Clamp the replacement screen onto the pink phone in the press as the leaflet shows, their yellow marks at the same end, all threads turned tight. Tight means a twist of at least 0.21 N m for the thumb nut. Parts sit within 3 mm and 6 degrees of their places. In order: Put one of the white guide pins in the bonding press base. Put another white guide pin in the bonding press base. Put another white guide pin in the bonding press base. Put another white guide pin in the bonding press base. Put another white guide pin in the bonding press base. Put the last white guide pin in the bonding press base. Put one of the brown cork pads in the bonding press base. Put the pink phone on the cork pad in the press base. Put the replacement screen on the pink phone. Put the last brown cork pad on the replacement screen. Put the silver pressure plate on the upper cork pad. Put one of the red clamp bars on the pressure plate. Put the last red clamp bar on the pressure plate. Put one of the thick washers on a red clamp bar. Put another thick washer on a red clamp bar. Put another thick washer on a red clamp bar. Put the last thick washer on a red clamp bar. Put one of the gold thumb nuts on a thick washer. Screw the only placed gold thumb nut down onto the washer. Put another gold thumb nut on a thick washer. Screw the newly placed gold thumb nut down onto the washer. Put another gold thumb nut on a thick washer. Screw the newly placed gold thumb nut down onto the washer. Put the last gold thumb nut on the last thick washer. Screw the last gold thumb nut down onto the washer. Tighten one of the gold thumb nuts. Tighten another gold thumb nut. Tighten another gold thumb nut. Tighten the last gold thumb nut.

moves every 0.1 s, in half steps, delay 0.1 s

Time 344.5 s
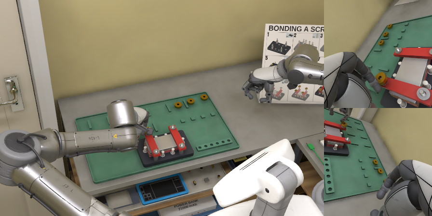C544 R601761533500600500410500543011t517532622i518570624m507547580r489544571e689696466 L503779502501600503469503405023t514479634i517427634m507453580r489456571e434706414

L526498519i498494500
L536498504i499493501e520496526
L529498496i500496500e516498521
Li501501500e508504512
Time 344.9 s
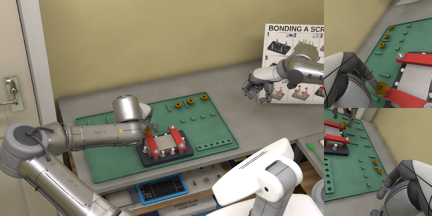C544 R601761533500600500410500543011t517532622i518570624m507547580r489544571e689696466 L508779507501600502470502405029t514479634i514415635m507453580r489456571e438706420

Li502503500
Li502504500
L501498493i502506500
L508498484
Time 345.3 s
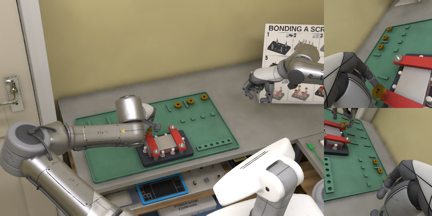C544 R601761533500600500410500543011t517532622i518570624m507547580r489544571e689696466 L509779506501600502469503405029t514479634i516415636m507453580r489456571e438706420

L516498474i501508500
L514498470i501510499
L505498468i500511499
L494498469i500511499
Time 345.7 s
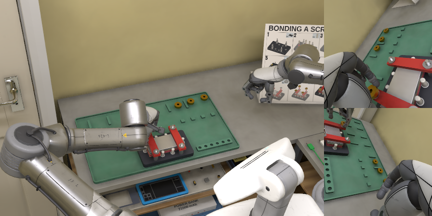C544 R601761533500600500410500543011t517532622i518570624m507547580r489544571e689696466 L512779502501600503469503405029t514479634i517416636m507453580r489456571e438707420

L486498476i500509499
L479500485i500502500
L477500494i499496500
L475498502i499495501
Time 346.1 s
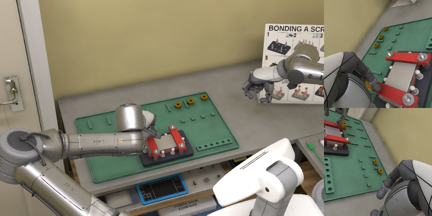C544 R601761533500600500410500543011t517532622i518570624m507547580r489544571e689696466 L509779498501600503469503405024t514479634i517425635m507453580r489456571e435707416

L475498511i499496500
L478500521i499495501
L483500524i499493501
L494500526i499490501
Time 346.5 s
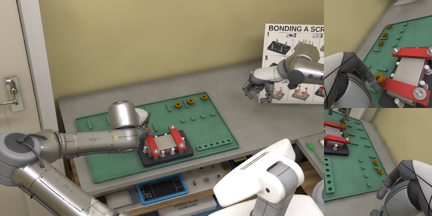C544 R601761533500600500410500543011t517532622i518570624m507547580r489544571e689696466 L503779502501600503469503405024t514479634i517425635m507453580r489456571e434706414

L504500524i499490501
L507498514i499490500e514492517
Le510494510
hold
